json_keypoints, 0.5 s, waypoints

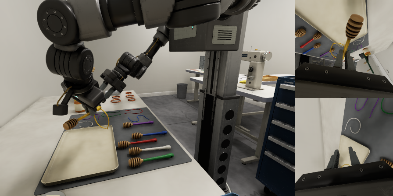R 560 49 144, 69 14 -71, -63 -37 -68, 30. L 590 232 153, -8 -61 -78, 71 -59 38, 9. Base. Camera 551 744 332, -28 -92 -28, -96 29 -1
{"right": {"points": [476.7, 32.6, 229.3, 575.3, 58.6, 161.3, 543.8, 40.0, 126.9]}, "left": {"points": [599.6, 305.9, 246.7, 599.8, 223.7, 158.0, 579.3, 240.7, 147.0]}, "base": [0.0, 0.0, 0.000]}

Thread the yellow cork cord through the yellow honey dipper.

{"right": {"points": [525.0, -31.9, 206.3, 592.4, -31.1, 103.9, 546.1, -38.1, 85.7]}, "left": {"points": [606.4, 294.1, 174.0, 590.4, 237.8, 68.8, 576.2, 251.5, 65.5]}}
